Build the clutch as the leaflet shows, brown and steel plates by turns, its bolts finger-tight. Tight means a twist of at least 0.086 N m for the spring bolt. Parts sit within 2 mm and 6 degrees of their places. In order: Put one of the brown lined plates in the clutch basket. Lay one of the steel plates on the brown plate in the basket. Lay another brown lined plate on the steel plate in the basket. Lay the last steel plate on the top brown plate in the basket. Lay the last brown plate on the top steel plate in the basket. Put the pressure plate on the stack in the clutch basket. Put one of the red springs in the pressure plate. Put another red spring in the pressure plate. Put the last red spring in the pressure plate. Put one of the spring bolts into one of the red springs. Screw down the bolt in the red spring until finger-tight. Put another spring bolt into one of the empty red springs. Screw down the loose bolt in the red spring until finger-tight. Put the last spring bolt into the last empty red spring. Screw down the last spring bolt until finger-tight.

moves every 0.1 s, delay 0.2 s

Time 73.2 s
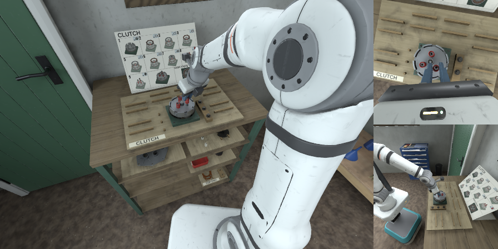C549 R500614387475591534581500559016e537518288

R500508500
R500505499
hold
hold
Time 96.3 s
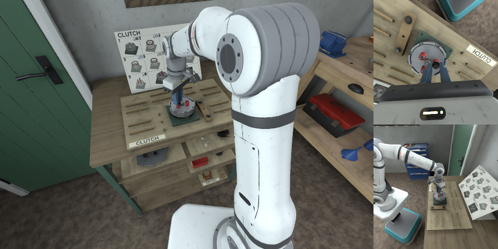C549 R492616382500600501441500419022e526525302

R500499500500482500500
R500498500500463500500
R500498500500448500500
R500498500500440500500
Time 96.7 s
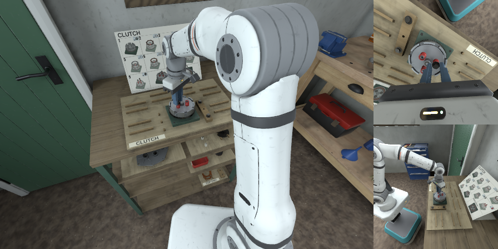C549 R491616382500600500447500415020e526525303

R500500500500437500500
R500500500500436500500
R500500499500436500500
R500500500500436500500
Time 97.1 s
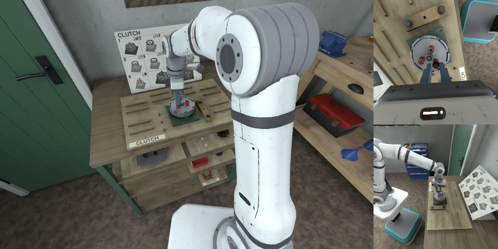C549 R491616382500600500511500401020e526525302

R500500500500436500500
R500500500500436500500
R500499500500436500500
R500499499500436500500
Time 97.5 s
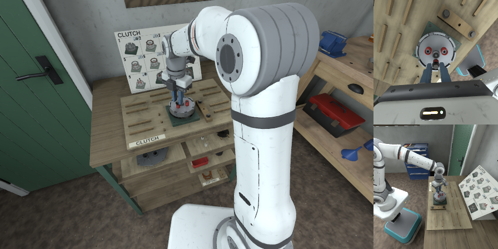C549 R491616382500600501589500454020e526525302

R500500500500436500500
R500500500500436500500
R500500500500436500500
R500500500500436500500
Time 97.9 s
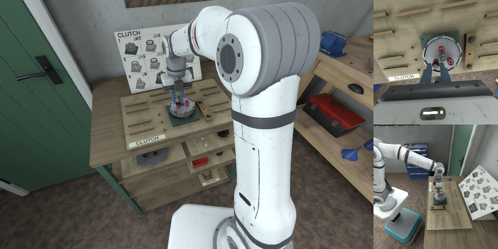C549 R491616382500600501592500539020e526525302

R500501500500436500500
R500502500500436500500
R500501500500441500500
R500500500500450500480
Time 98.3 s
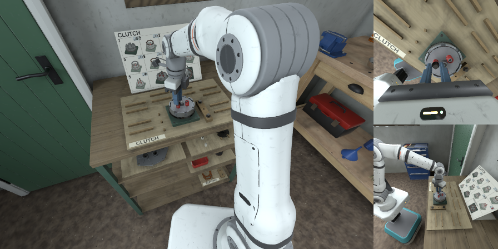C549 R491616382500600500528500596020e526525302

R500500500500469500500
hold
hold
hold
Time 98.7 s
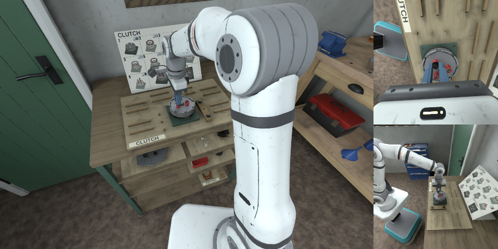C549 R491616382500600500462500592013e526525303

hold
R500500500500512500500
R500500500500526500500
R500500500500542500500
R500500500500553500500
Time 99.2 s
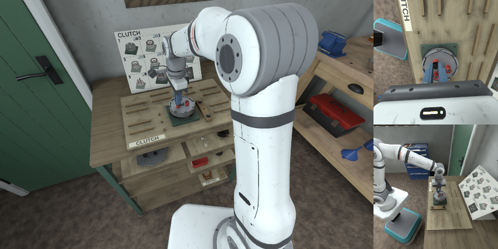C549 R491616382500600500465500594012e526525303

R500500500500560500500
R500500500500561500500
R500500500500561500500
R500500500500561500500
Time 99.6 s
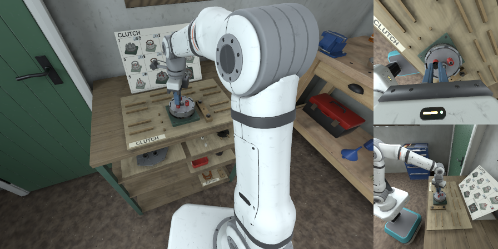C549 R491616382500600500531500595012e526525303

R500500500499562500500
R500500500499562500500
R500500500500562500500
R500500500500561500500
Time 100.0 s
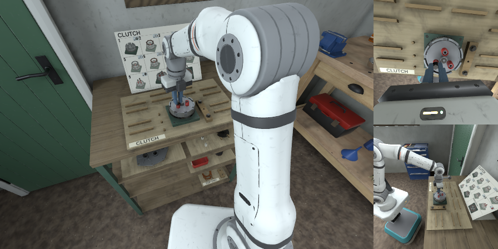C549 R491616382500600500591500541012e526525303

R500500500500561500500
R500500500500562500500
R500500500500562500500
R500500500499562500500
